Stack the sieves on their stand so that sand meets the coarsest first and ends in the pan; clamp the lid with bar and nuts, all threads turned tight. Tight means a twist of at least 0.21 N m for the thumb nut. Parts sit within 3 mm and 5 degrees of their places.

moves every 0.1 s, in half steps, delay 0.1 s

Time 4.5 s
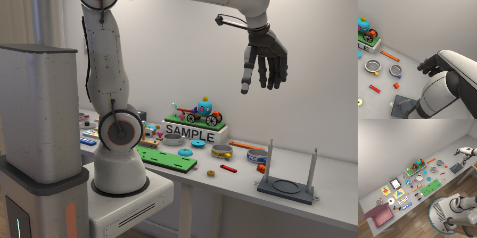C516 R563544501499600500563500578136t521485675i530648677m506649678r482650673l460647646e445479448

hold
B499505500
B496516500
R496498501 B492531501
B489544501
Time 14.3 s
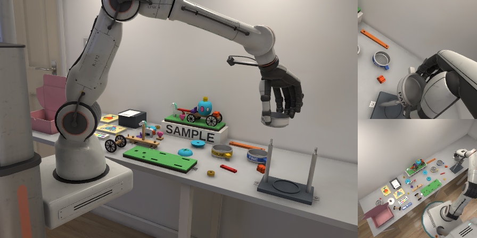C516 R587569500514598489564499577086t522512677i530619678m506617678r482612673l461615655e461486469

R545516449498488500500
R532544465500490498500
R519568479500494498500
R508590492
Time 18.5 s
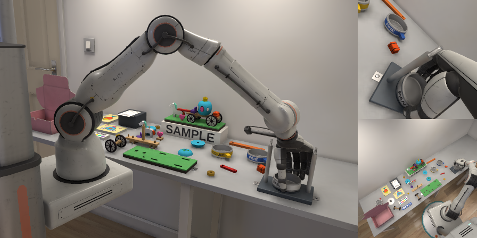C516 R597624490513599492556500583085t520512677i529619678m506617678r482612673l461615655e487504466

Rt500506500i500497500m500498500
R498496500t500499500i500501500m500501500
R498492500t500499500i500501500r500502500l500502500
R498480499t500499500i500502500m500502500r500503500l500503500
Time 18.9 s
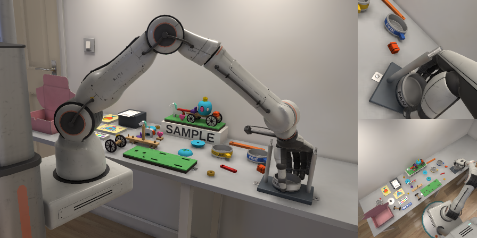C516 R597624490512599492556500583089t520510677i529621678m506618678r482612673l461615655e486504466

R498464499t500498500i500502500m500503500r500504500l500504500
R498436499t500495500i500505500m500507500r500506500l500506500
R496412501t501490500i500510500m500512500r500516500l500514499
R496394501t501489500i501512500m500514500r500519500l500517496
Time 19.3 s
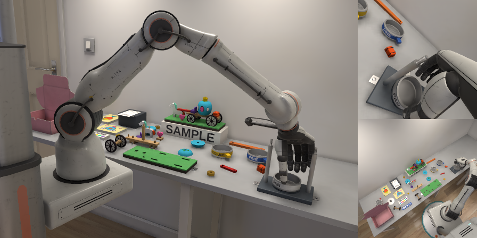C516 R597611490513599492556500583100t520505677i529626678m506625678r482621673l461624655e482500466

R497396505t501493500r500515500l500512497
R497402511l500506498
R495412520
R493426531
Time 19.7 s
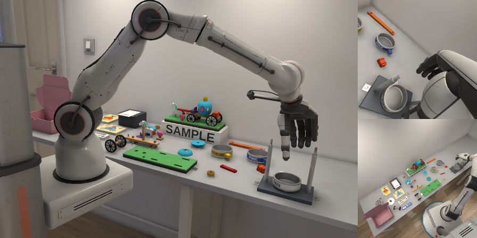C516 R597590492513599492556500583116t521497677i530635678m506635678r482635673l461637651e475494467

R494438541500502500500
R491454552
R489464561
R489476569
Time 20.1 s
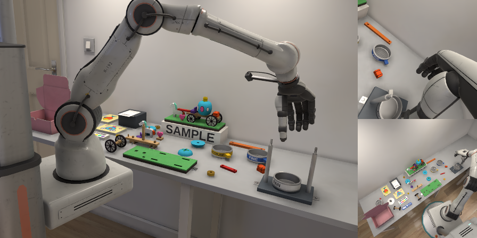C516 R595580503513599491557500582116t521497677i530635678m506635678r482636673l461637651e471492471

R488488575
R487502586500502498500
R485512597
R482522601
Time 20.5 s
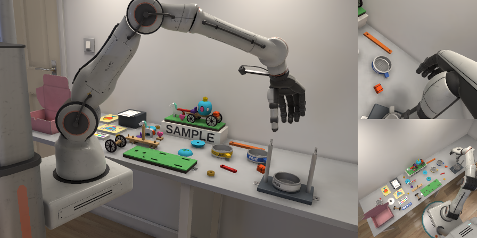C516 R593580521513599490558500582116t521497677i530635678m506635678r482636673l461637651e471492477

R484528601501502498500
R484536593
R486542584
R488554573
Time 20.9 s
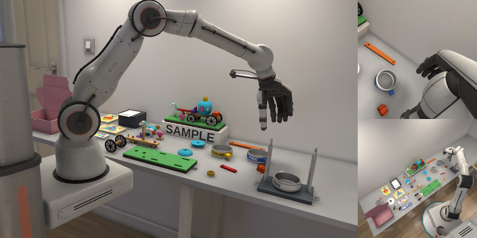C516 R590588542513599490558501581116t521498677i530635678m506635678r482636673l461637651e472495485

R491560560
R492572550
R493578539
R494584526501502498500
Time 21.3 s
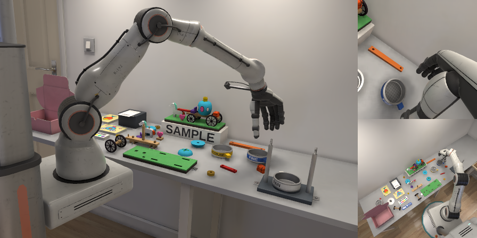C516 R588603554513599490558500581116t521498677i530635678m506635678r482636673l461637651e477500491

R496584516
R497568505
R500544498
R499518496
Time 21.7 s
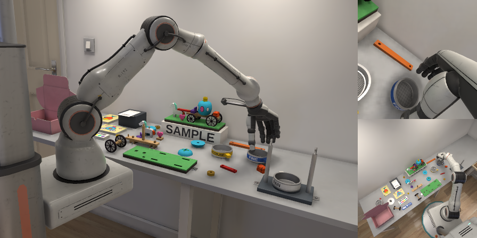C516 R588618556514599490559500581116t521498677i530635678m506635678r482636673l461637651e481504494

hold
R500500498
hold
Rt500502500i500497500m500497500r500498500l500498501
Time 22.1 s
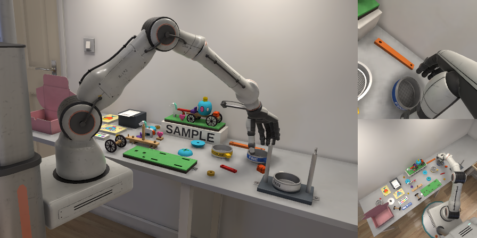C516 R588619556514599490559500581116t521498677i530635678m506635678r482636673l461637651e481504494

R498506500498498500500t500508500i500491500m500492500r500492500l500493503
R498516500t500511500i500487500m500488500r500489500l500490504
R498528500t500511500i500488500m500488500r500489500l500489503
R498532499t500510500i500495500m500488500r500488500l500489501
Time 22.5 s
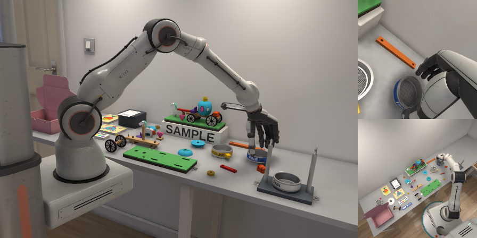C516 R588623556514599489558501581094t521508677i530622678m506624678r482625673l461627655e482506495

R498530499t500509500i500495500m500495500r500495500l500495500
R498522499t500498500i500499500m499500500r500495500l500497500
R498510499t501504500i500495500m500499500r500497500l500498500
R498504499t501512500i500492500m500497499
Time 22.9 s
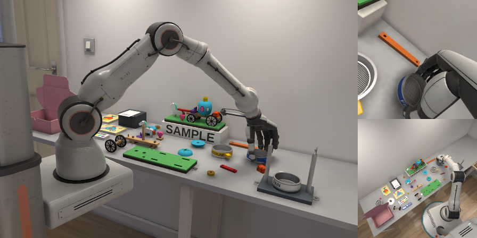C516 R588628556514599490559501581089t521510677i530621678m505620678r482617673l461620655e484508495

Rt501519499i500489500m501495499
hold
Rt501519499i500487500m500494500r500497500l500497500
Rm500493499
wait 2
